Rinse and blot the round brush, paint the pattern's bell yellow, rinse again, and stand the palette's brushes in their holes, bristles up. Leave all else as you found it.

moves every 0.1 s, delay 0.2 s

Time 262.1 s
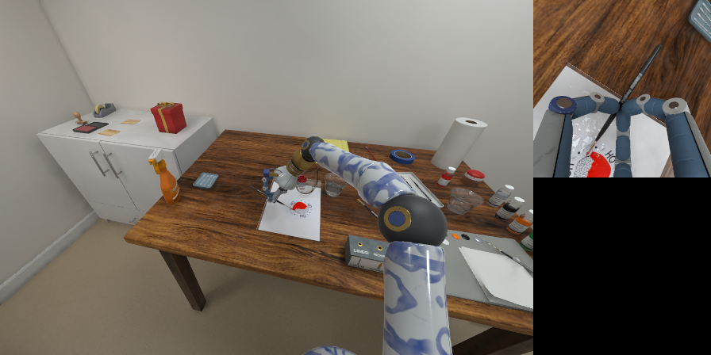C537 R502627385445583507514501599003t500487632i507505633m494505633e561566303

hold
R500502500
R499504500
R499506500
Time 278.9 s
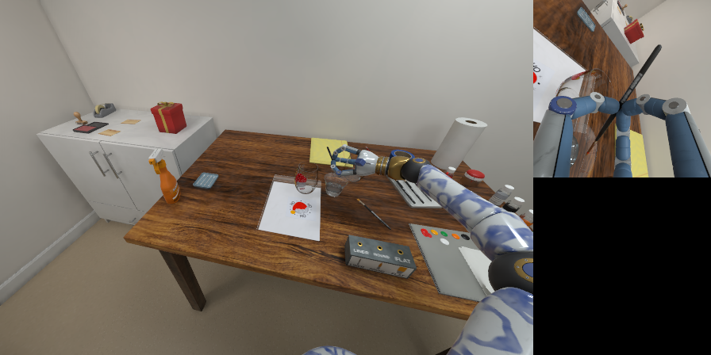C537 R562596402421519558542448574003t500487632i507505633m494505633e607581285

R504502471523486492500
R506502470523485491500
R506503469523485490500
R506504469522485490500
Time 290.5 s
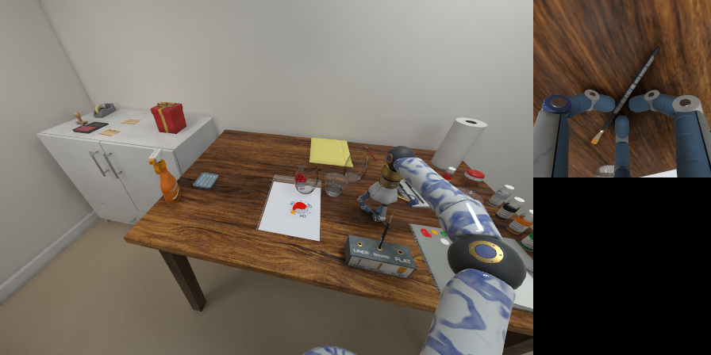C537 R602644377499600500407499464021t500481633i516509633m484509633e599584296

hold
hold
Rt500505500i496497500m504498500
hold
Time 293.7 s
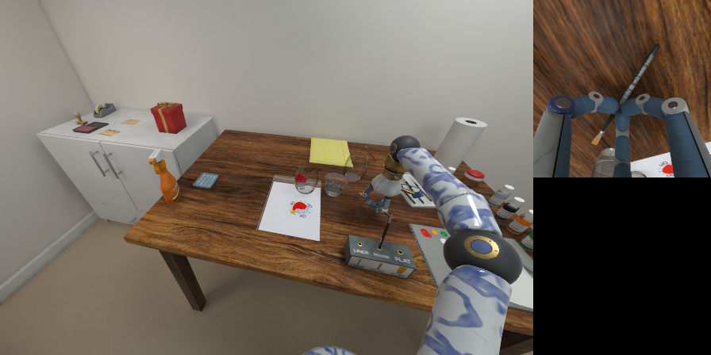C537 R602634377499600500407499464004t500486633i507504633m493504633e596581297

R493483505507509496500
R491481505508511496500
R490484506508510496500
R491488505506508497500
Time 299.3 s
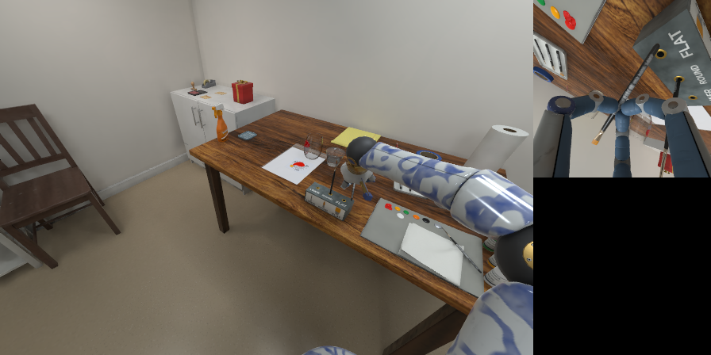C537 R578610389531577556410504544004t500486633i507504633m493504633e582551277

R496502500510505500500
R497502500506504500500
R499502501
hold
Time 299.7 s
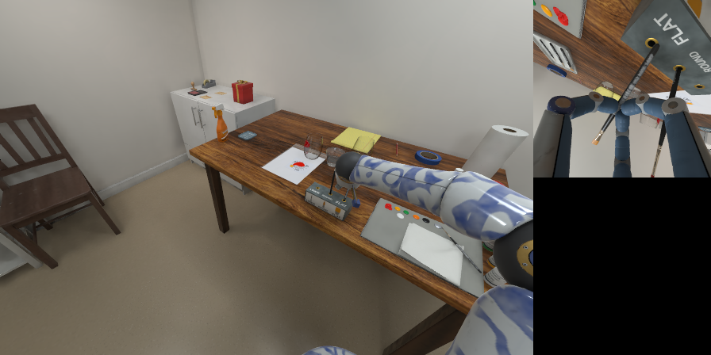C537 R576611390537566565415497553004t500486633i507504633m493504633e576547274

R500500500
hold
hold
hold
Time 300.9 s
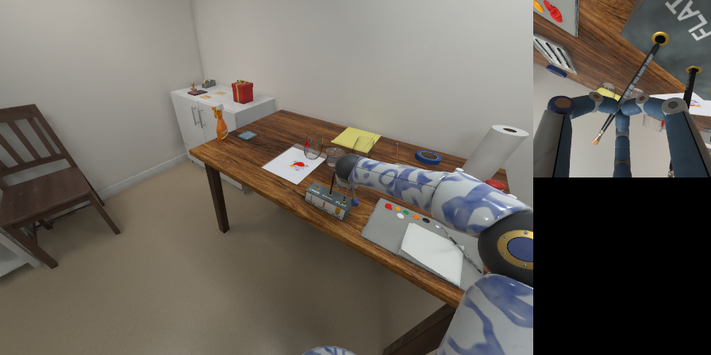C537 R579615395538566565416496554004t500486633i507504633m493504633e577550279

hold
R500501499
R500501499
hold
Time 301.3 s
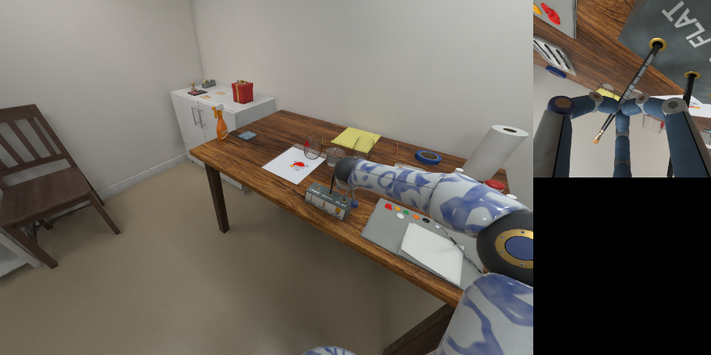C537 R579616394538566565416496554004t500486633i507504633m493504633e577550279

hold
Rt500505497i494496495m506496495
hold
R499498498
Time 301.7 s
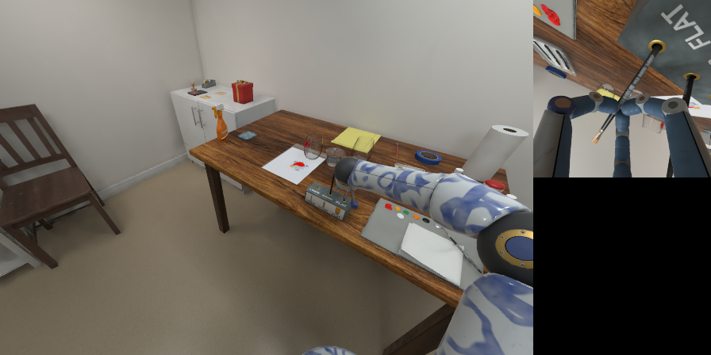C537 R579616394538566565416496554004t500486633i507504633m493504633e577550279

R498497495
R496496492
R494496490
R492496488
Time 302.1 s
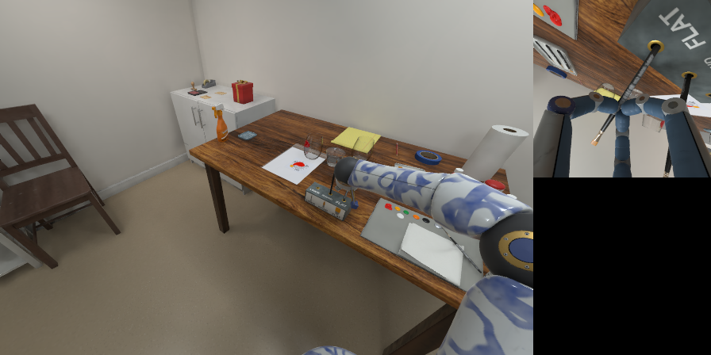C537 R578615393538566565416496554004t500486633i507504633m493504633e577549278

R492498486e497494490
R492500486
R492503487
R492505488
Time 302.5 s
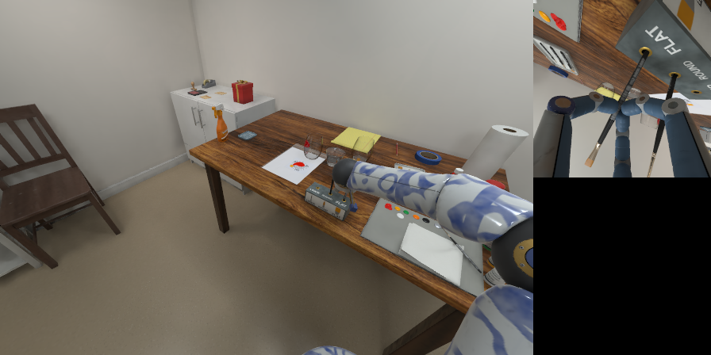C537 R575614388538565565416496554004t500486632i506504633m493505633e575546274

R494508489
R496511493
R498513497
R499514499
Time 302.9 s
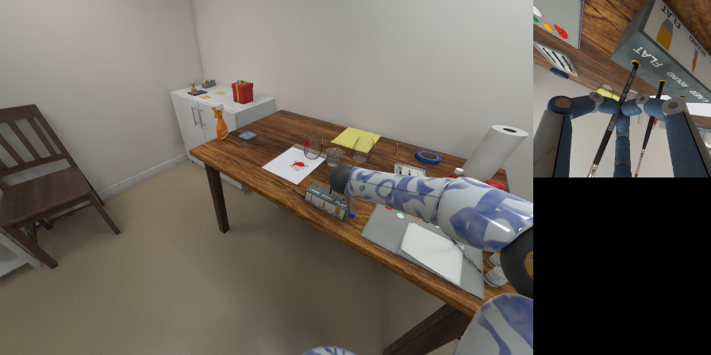C537 R572615383538565565416496554004t500487632i506505633m493505633e573544271

R499514499
R500512500
R501509500
R501506500
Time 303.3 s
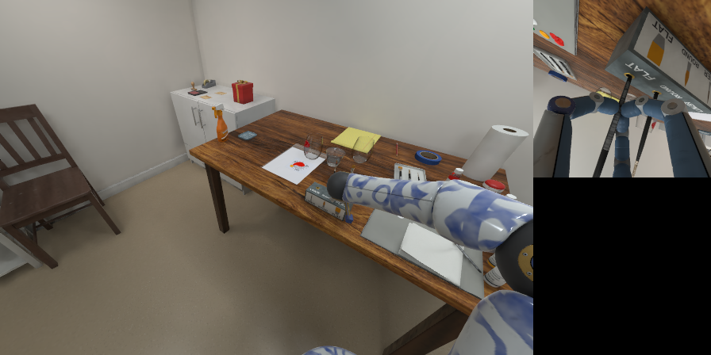C537 R571619382538566565416496554003t500487631i505504632m493504632e573544272

hold
R501504501
hold
R501503501
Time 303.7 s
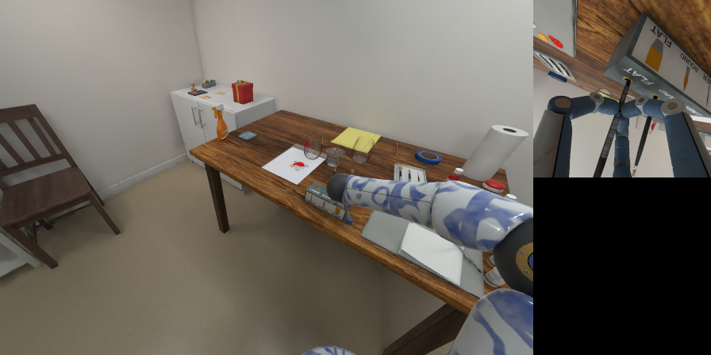C537 R571621382538566565416496554003t500487631i505504632m493504632e573545272

R501501501
R501499501
R502498501
R502498500
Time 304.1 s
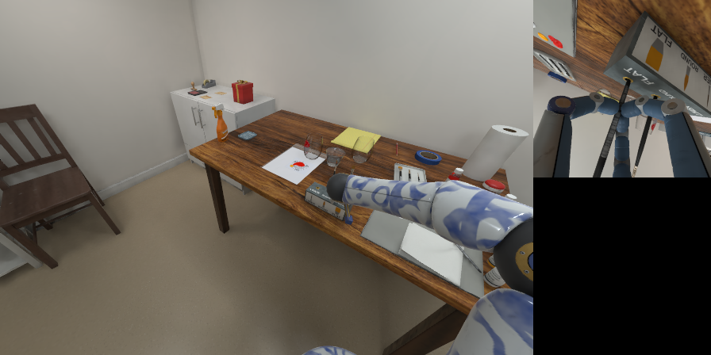C537 R572621382538566565416496554003t500487631i505504632m493504632e573545272

hold
Ri495496496
R501499500
hold
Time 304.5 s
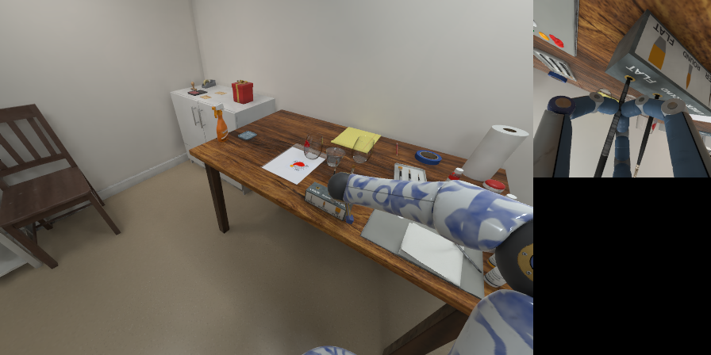C537 R572620382538566565416496554003t500487631i505504632m493504632e573544272

hold
hold
R499500500
hold
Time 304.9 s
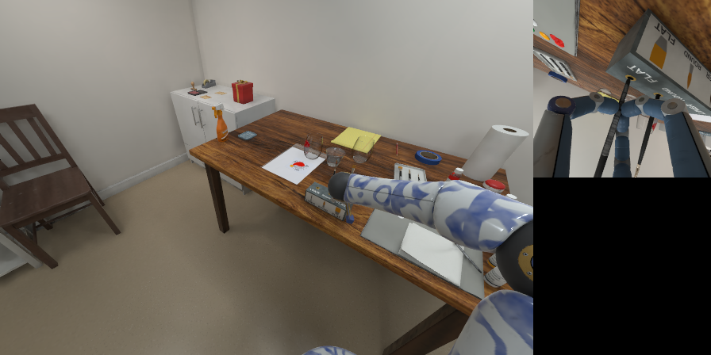C537 R572620382538566565416496554003t500487632i505504632m493504632e573544272

hold
R500502500
R500503500
R500504500
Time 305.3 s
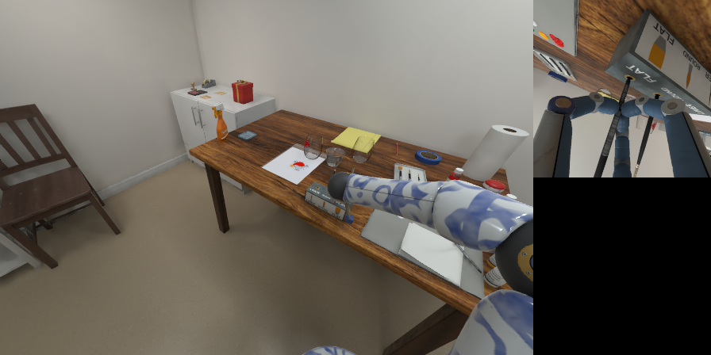C537 R572620382538566565416496554003t500487632i505504632m493504632e573544272

R500504500
R500505500
R500505500
R500505500
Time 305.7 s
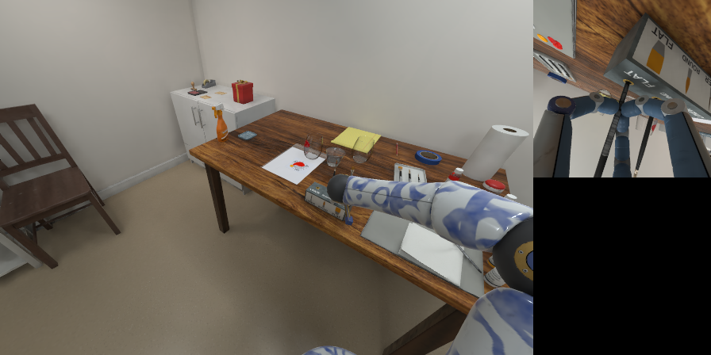C537 R572622382538566565416496554003t500487632i505504632m493504632e573545273

R500504500
hold
hold
R500500500
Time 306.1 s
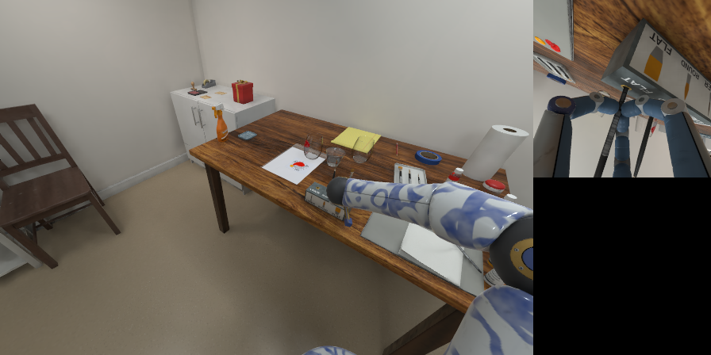C537 R572624382538566565416496554003t500487632i505504632m493504632e573545273

hold
Rt500502499i497498498m503498498
Rt500500499i499500500m501500500
Rt500499500i501500500m499500500
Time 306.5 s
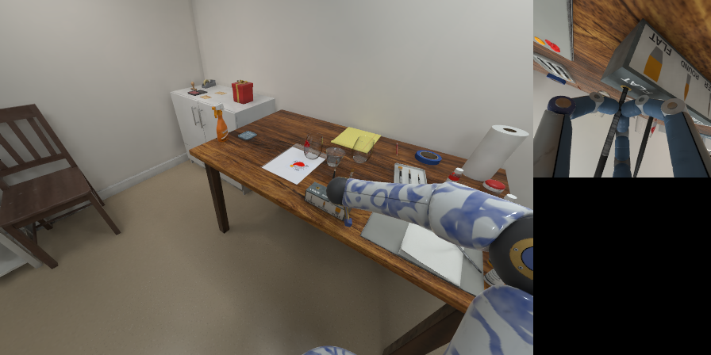C537 R572624382538566565416496554003t500487632i505504632m493504633e573546274

Rt500498500i502501500m499501500
Rt500498500i502501499m498501499
Rt500498500
Ri502501500m498501500
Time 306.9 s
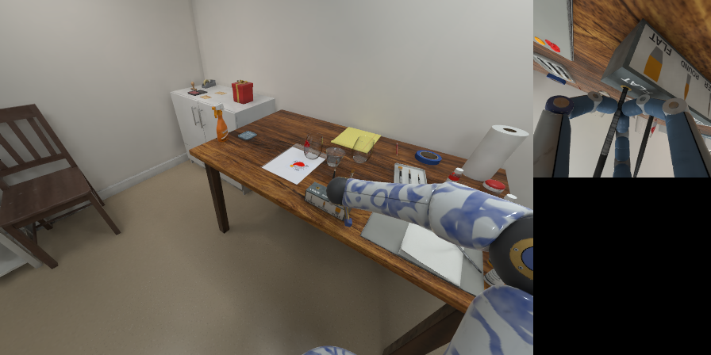C537 R572624382538566565416496554006t500485632i506505633m492505633e573546274

Rt500501500i505502500m497502500
hold
Rt500502501m498501500
Ri502500501
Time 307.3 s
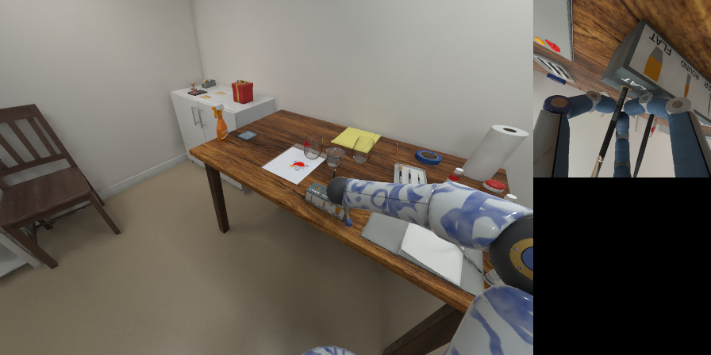C537 R572624382538566565416496554011t500484632i510507632m489507633e573546274

hold
hold
R499498498t500497500i502502500m497501500
R498495497t500496500i503502500m496502500
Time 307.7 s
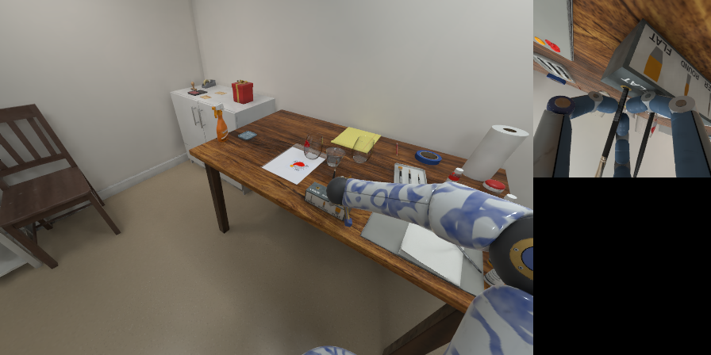C537 R572624382538566565416496554013t500485633i513507633m488507633e573546274

R496491494500501500500
R494489490500502501500i502501500e495493490
R492488485501505503500e493492489
R493490483501510504500
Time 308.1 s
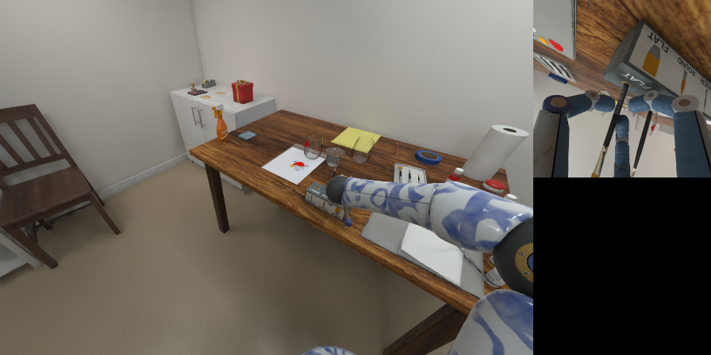C537 R571621380539566564416496555020t500482633i515509633m484509633e572544272

R495493482501516506500
R498495481502520509500
R505497483503523510500
R511499484502525511500
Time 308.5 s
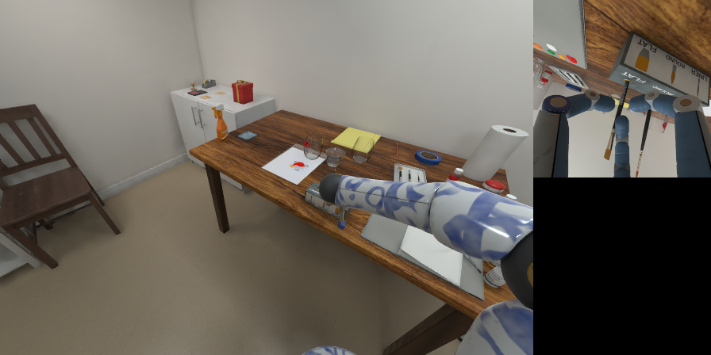C537 R568618373545568558428489569021t500482633i516509633m484509633e568541268

R518501486502525511500
R523501487502525511500
R528502488502525511500
R533502489502525511500e513505503
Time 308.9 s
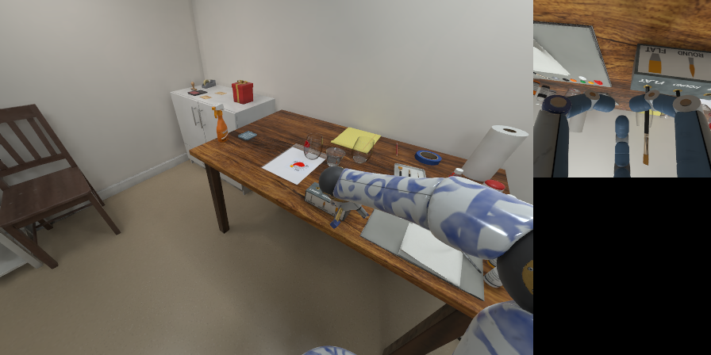C537 R573617366551573545456478587021t500482633i516509633m484509633e566540267

R537502489502525511500e516506503
R540503490502525511500e516507503
R542503491502525511500e517508503
R544504491502525511500e519509504
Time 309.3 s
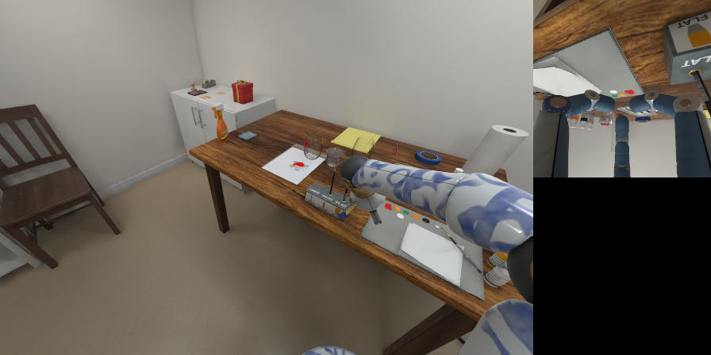C537 R589619360552582525501470595021t500482633i516509633m484509633e571542268

R546504491502524511500e521510504
R547504491503524511500e523513505
R547505492503525512500
R547505492503525512500
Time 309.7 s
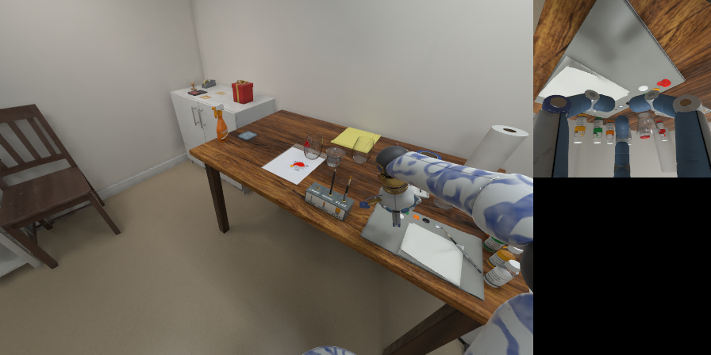C537 R608621356543590510540471587021t500482633i516509633m484509633e579546270

R546506492503524511500
R545506492503524511500
R543506492503524511500
R541506491503524511500
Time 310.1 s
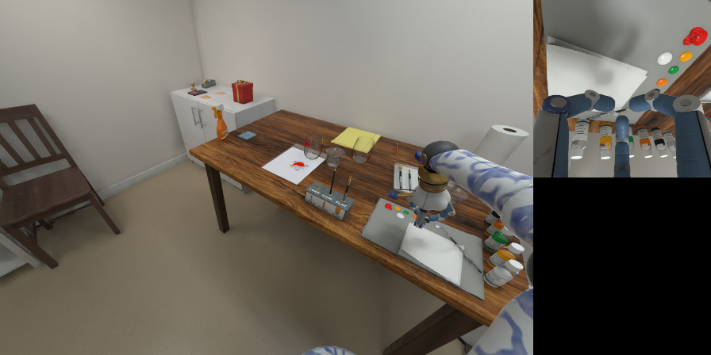C537 R628623352528596500574478564021t500482633i516509633m484509633e590553272

R539507491503525511500
R536507491503524510500e523529509
R532507491503521509500
R527507490502518507500
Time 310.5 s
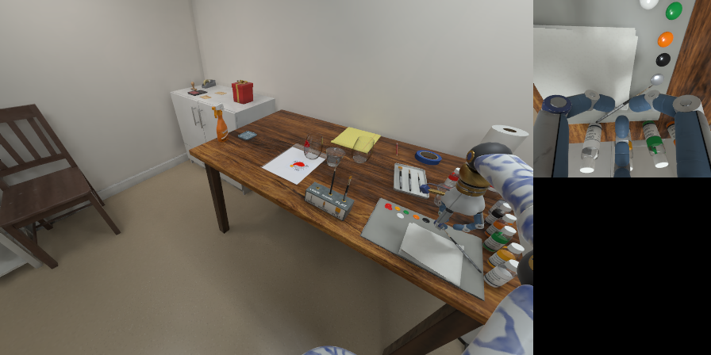C537 R645626348510599497595491531021t500482633i516509633m484509633e599564277

R519506492502513505500
R512504495501508503500
R506502497
R501501500500501500500
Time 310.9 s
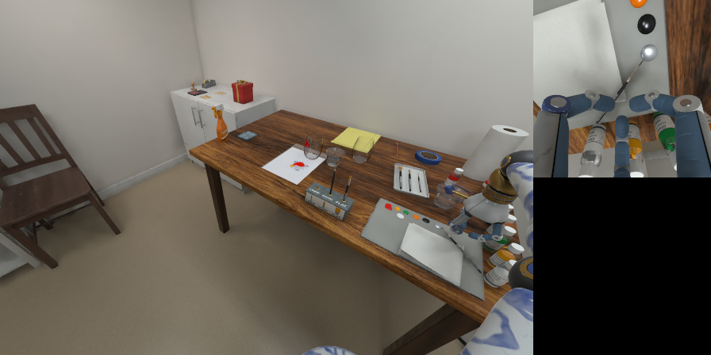C537 R655629344499600499600501507021t500482633i516509633m484509633e606574280

hold
R500499500
R500500500
R500505500
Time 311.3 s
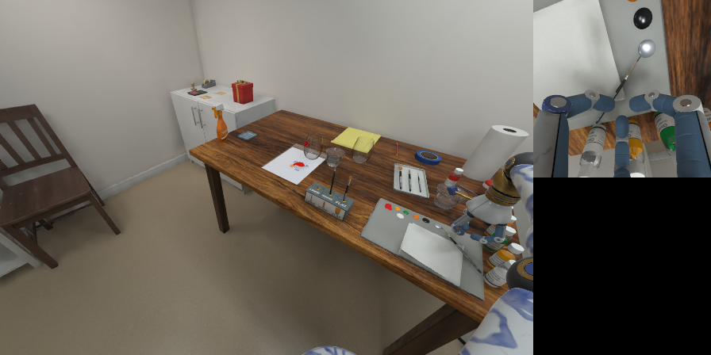C537 R656630344499600499600501505021t500482633i516509633m484509633e607576280

R500511500
R500518499501500500500
R500523499
R500521499
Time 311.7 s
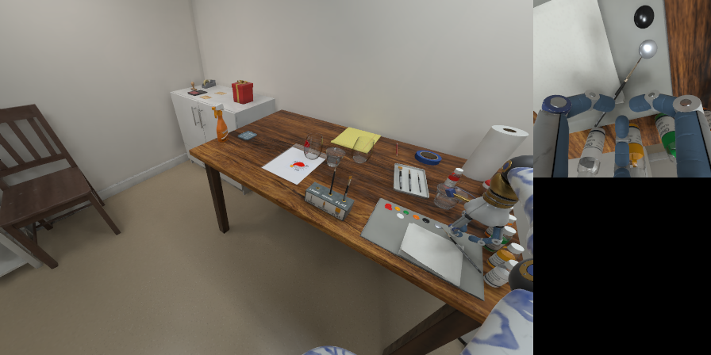C537 R656633344499600499600501505021t500482633i516509633m484509633e607576279

R500516500
R500509500
R500504500
R500501500
